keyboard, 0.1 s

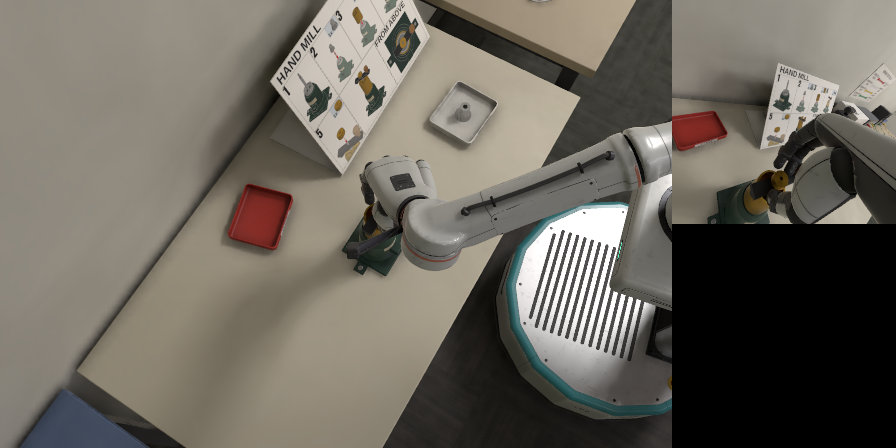R 45 1124 452, -6 100 5, -22 -6 97, 32, tips 21 40 176, 34 93 178, 10 93 177, -14 57 94, -30 56 85. Camera 2119, -3 94 35, 100 3 0

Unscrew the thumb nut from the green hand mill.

> f1 x1
